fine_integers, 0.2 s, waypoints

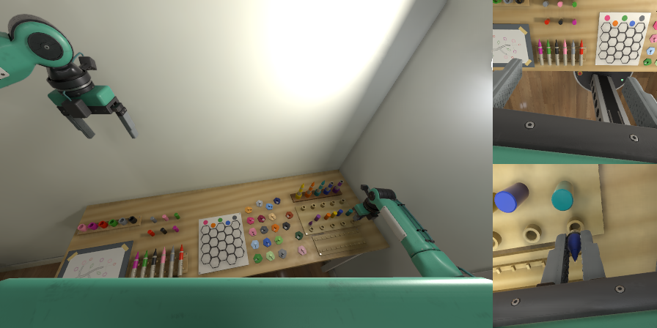R 495 -564 57, 0 0 -100, 17 -99 0, 14. L 502 365 599, 0 0 -100, 0 -100 0, 110. Base. Head 0 49. Camera 133 0 902, 65 0 -76, 0 -100 0
49473,-56400,5710,31274,2664,-52,1365,50203,36512,59922,31405,13,-39,11000,0,0,0,-16,8611

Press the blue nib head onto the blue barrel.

50459,-56024,10120,31282,2662,-61,865,50150,36511,59945,31390,14,-22,11000,-3,-7,2,-14,8607
